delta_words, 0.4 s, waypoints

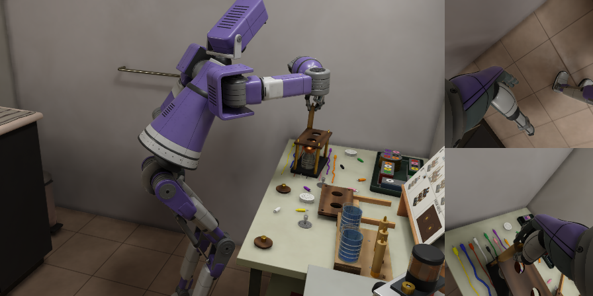R 445 501 1830, -1 100 0, 99 1 16, 15, tips 10 30 124, 24 62 125, 6 58 125, -10 43 55. L -199 1027 1922, -25 60 -76, -7 -80 -60, 96, tips 15 12 123, 21 -106 124, 4 -106 125, -13 -107 122. Base. Camera 1512, 2 37 93, 100 -5 0

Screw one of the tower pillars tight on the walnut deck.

R up 1 away 6 cw 14 tipright 1 close 14t506519494i499493498m500494497r500500500 L right 1 away 2 tipaway 0 B500500500
